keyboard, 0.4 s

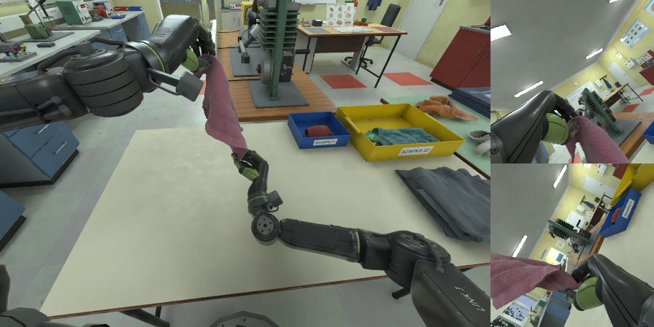R -21 371 420, -73 -25 63, 65 1 76, 10, tips 15 36 124, 21 61 125, 4 62 125, -12 59 122, -28 62 109. L -80 122 441, 29 57 76, -21 82 -53, 2, tips 17 -44 121, 21 -61 125, 4 -61 125, -12 -56 121, -27 -58 109. Base. Head 10 44. Camera 529, 0 70 72, 100 0 0

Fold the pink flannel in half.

R> x10 thumb 2 17 -6 index 0 -9 -3 middle 0 -4 -2 ring 0 -4 0 little 0 -4 0 L> x2
